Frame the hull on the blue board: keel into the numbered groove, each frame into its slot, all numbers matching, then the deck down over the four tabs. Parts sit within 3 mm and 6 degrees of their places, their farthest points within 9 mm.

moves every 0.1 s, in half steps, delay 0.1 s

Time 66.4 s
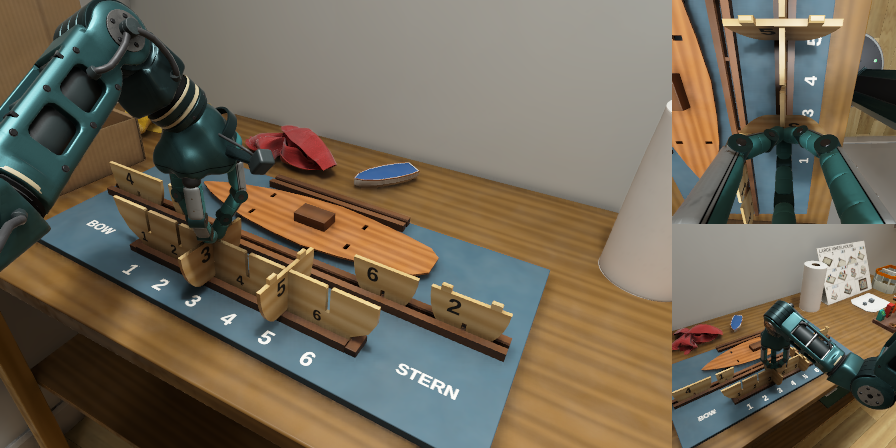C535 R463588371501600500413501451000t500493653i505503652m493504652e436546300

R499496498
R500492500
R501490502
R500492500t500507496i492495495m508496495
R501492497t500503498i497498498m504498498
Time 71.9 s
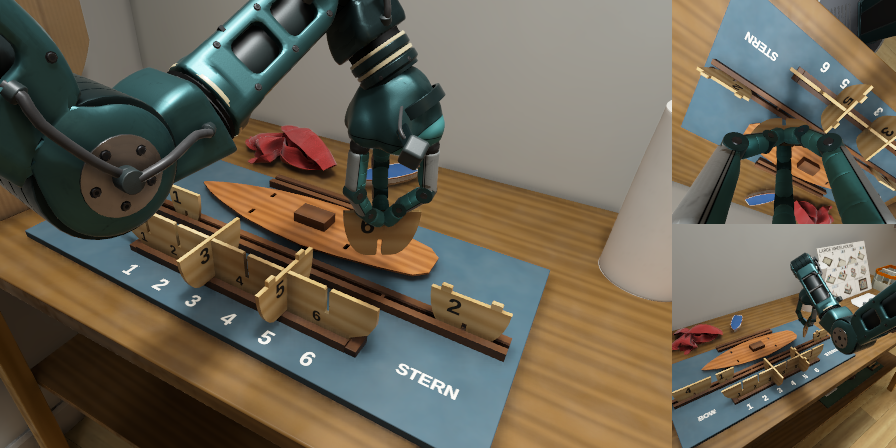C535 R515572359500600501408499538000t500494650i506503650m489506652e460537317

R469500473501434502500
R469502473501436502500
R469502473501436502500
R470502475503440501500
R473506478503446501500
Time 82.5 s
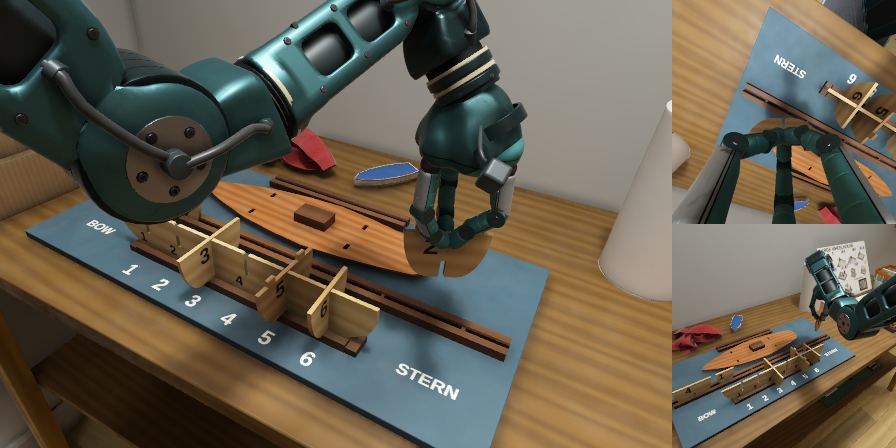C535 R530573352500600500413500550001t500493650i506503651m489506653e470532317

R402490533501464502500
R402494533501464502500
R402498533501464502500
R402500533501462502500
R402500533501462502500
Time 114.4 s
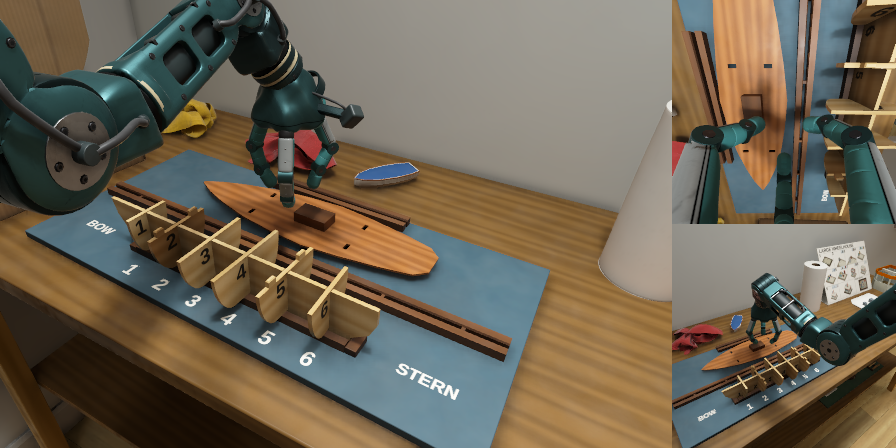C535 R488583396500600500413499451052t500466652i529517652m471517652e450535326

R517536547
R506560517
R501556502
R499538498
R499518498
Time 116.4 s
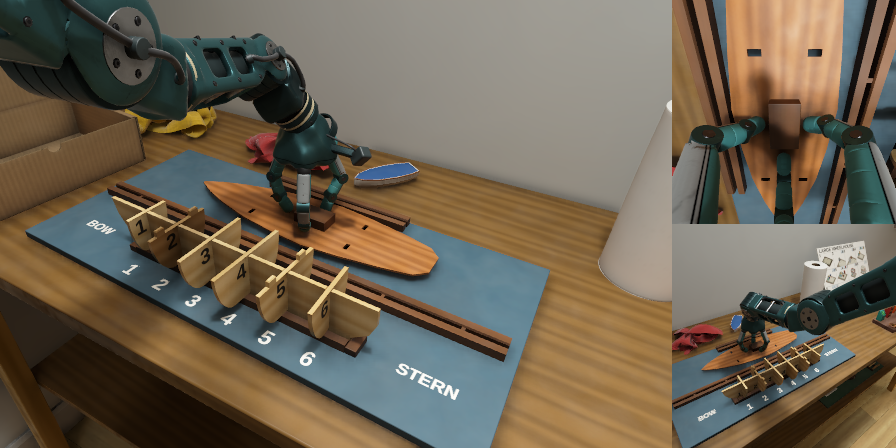C535 R492602407500600500413500451052t500466652i530517652m470517652e454523340

Rt500506499i492495498m508495498
Rt500515495i481489492m519489492
Rt500521489i473485484m526485484
Rt500523489i473484484m524486485
R500492500t500520491i476486487m517490490
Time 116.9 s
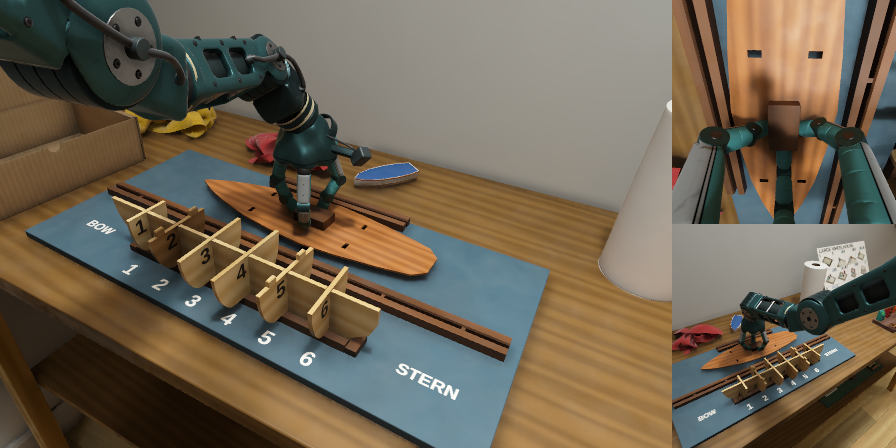C535 R492603407500600500413500451030t500474651i522513651m484509649e454523340

R500480500t500515494i482489491m511494495
R502460499i482489491
R502436499i482489491
R497422495t500516493i481488490m512492493
R493416490497500499500t500519491i478486488m515491491
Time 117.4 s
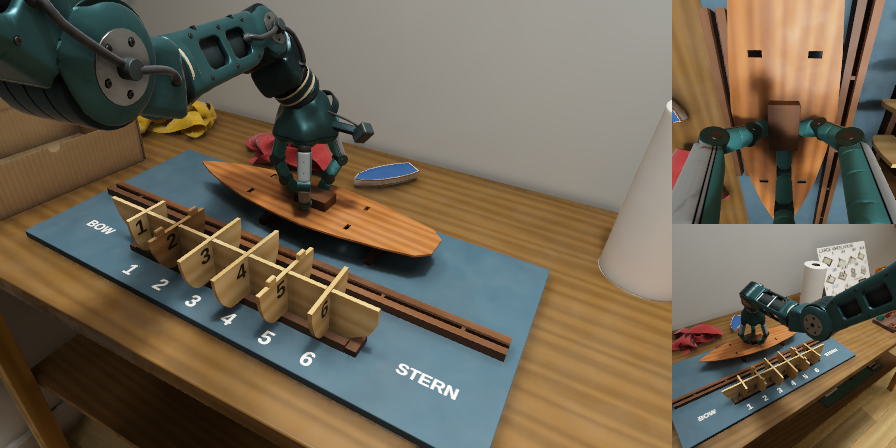C535 R492592407500600501413500451030t500474652i522513651m484509649e453526337

R481434471t500521490i475484486m518489489
R466466445499500498500t500522489i474484484m519488488
R456490424498500496500i474483484
R450498418496500497500i475483484m518489488
R449502416496500497500i475483484m518489488
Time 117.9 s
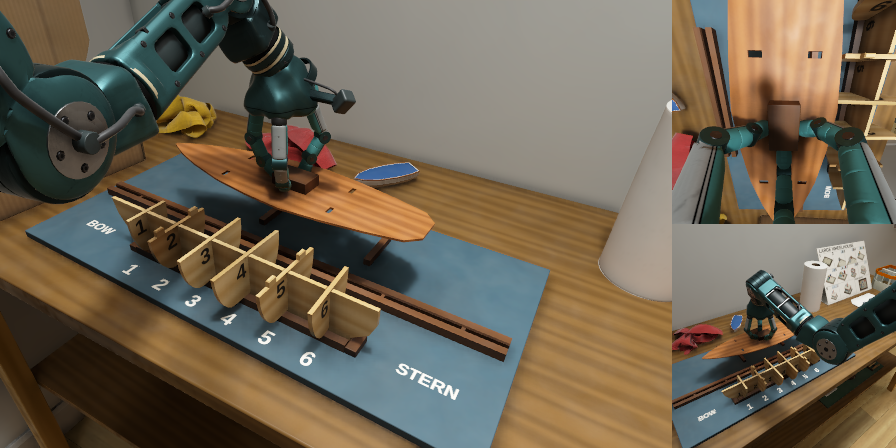C535 R484580394502600500413502451030t500474651i522513651m484509649e448535326

R450504418496500497500i475483484m518489488
R451504419496500497500i475483485m518489489
R454504425496500497500i475483485m518489489
R464508440i475482485m518489489
R478514464i475482485m518488489
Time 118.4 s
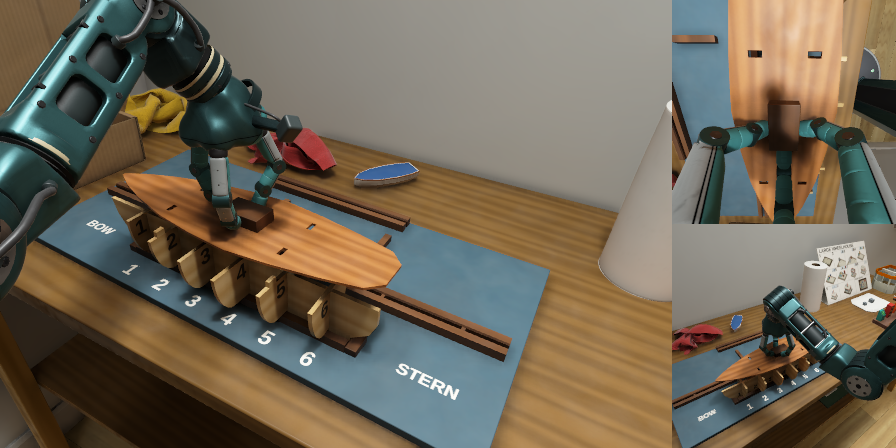C535 R471581372505600498413503451030t500474651i522513651m484509649e438545306

R491514482i475482484m518488489
R497508495i475482484m518488489
Rt500519491i478483487m515490491
Rt500515494i484486491m509493495
Ri484486491m509493495
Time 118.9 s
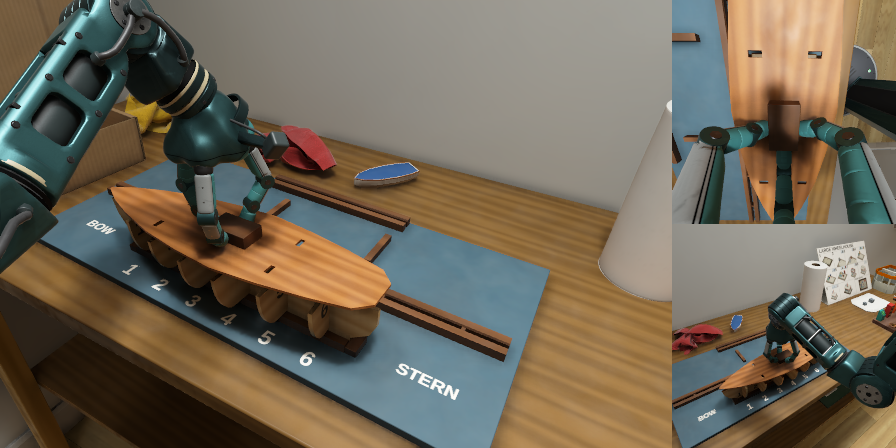C535 R469583368505600497413503451030t500474651i522513651m484509649e437546300

Ri484486491m510493495
R502504499501498502500i484486491m510492495
R502508499502498504500i484485491m510492495
R502510499504498503500i484485491m510492494
R502512499i484485491m510492494
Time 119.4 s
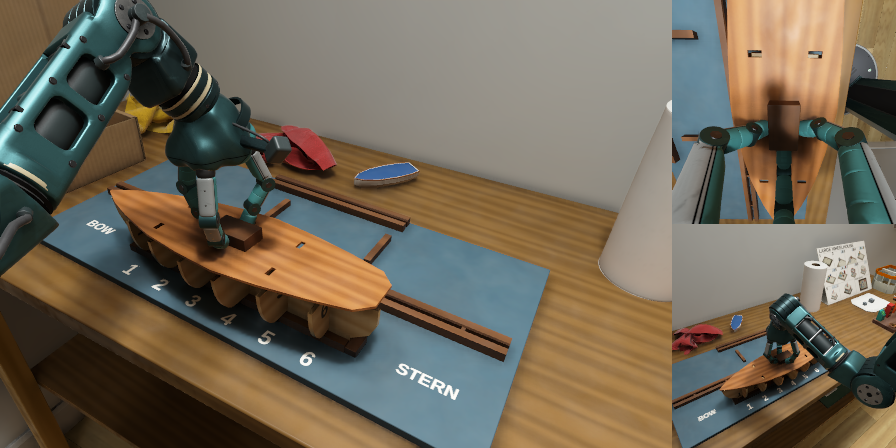C535 R469584368503600498413502450030t500474652i522513651m484509649e437547300

R499512498i484485491m510492494
R499514498i484485490m510492494
R500516500i484485490m510492494
R500512500i484485490m510492494
Rt500517493i483484490m511491494
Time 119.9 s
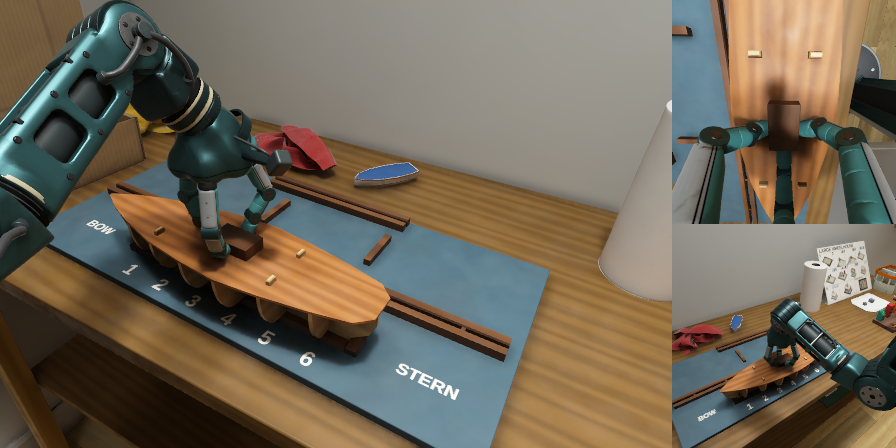C535 R469587368503600499413503450030t500474651i522513651m484509649e437547298

Rt500519491i480482488m513490492
Rt500522489i478481485m516488490
Rt500523488i476480484m517488489
R500506500t500512495i487489493m509494495
R500502500t500499500i500500501m500500501
R500500500t500498500i501501500m499501500
Rt500498500i502501500m498501500
R503500501t500498500i502501500m498501500
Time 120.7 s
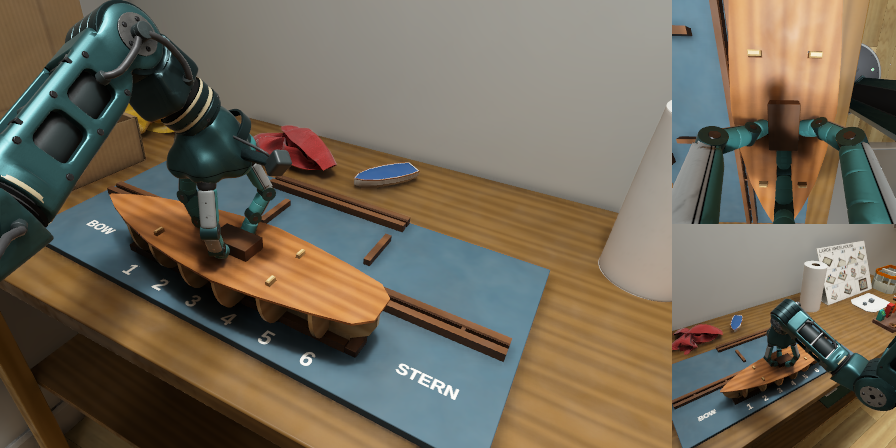C535 R469587368503600499413502450033t500472651i523513651m483510649e436547298

Rt500498500i502501500m497502500
Rt500494501i506503501m492505502
R500500500t500495501i507504502m491505503
Ri507504502m491505503
Rt500498500i506503501m494504502
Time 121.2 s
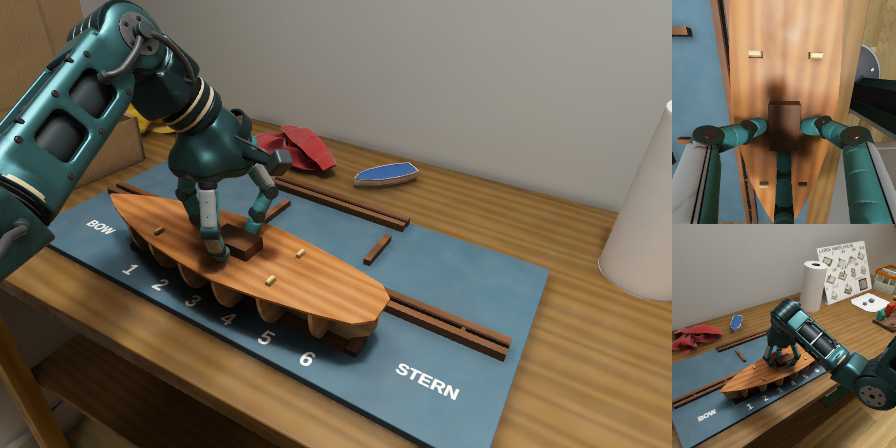C535 R469587368503600499413502450045t500467652i527516651m476514650e437547298

R500496500t500494500i509505500m489506502
R500484500t500492500i511507500m485509502
R500464500i505503500m488507501
R500442500i501500500m496502500
R500430500
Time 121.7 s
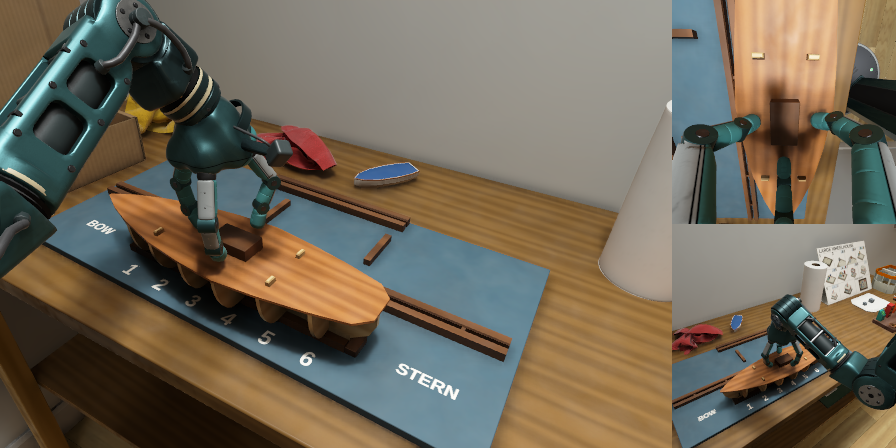C535 R469583368503600499413502450070t500459652i539523653m462522653e437547299

R498426501i498499500
R498436501
R500456500m501499500
R500476500
hold
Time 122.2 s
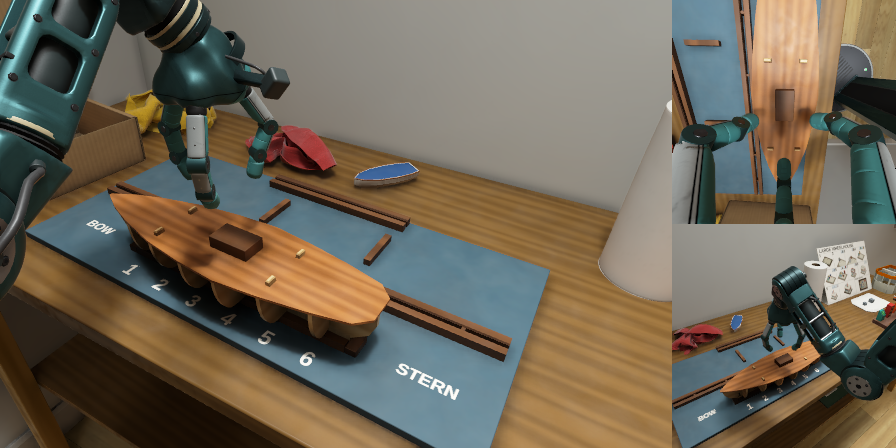C535 R469566368503600499413503450069t500458652i537521653m463522653e438545306

hold
hold
hold
hold
hold
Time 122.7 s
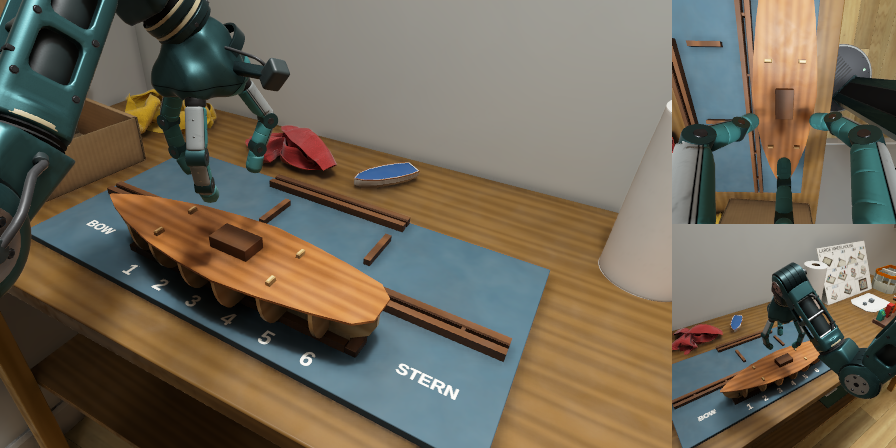C535 R469565368503600499413502450068t500458652i537521653m463521653e439545307

hold
hold
hold
hold
hold
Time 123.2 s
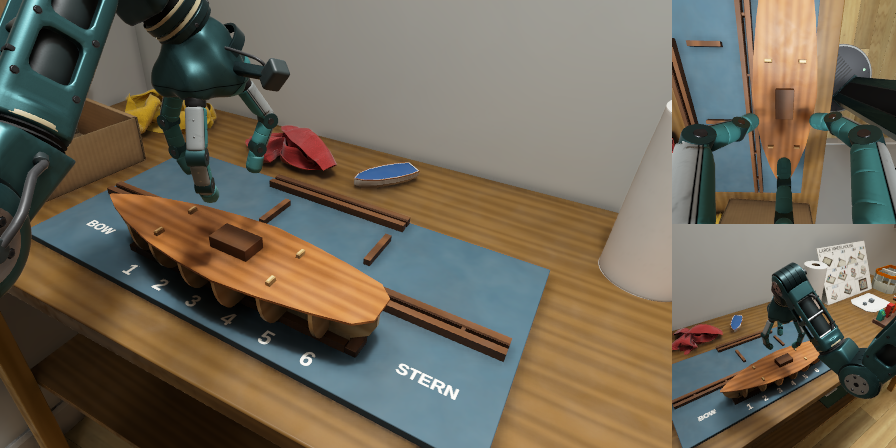C535 R469565368503600499413502450068t500458652i537521653m463521653e439545307

done
